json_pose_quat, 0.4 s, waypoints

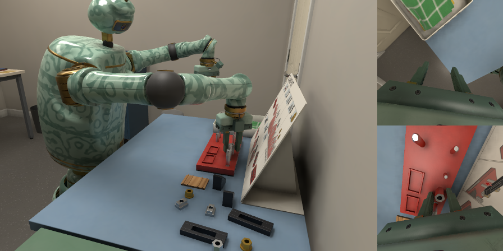R 594 -180 46, 0 1 -100, 96 28 0, 31. L 514 236 144, 0 -1 -100, -90 -44 0, 55. Base. Camera 467 -986 430, -2 93 -36, 100 3 2
{"right": {"position": [0.594, -0.180, 0.046], "rotation": [0.004, -0.600, -0.800, -0.002], "gripper": 0.031}, "left": {"position": [0.514, 0.236, 0.144], "rotation": [0.002, 0.849, -0.529, 0.003], "gripper": 0.055}, "base": [0.000, 0.000, 0.000]}

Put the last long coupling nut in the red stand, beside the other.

{"right": {"position": [0.593, -0.179, 0.067], "rotation": [0.003, -0.600, -0.800, -0.002]}}
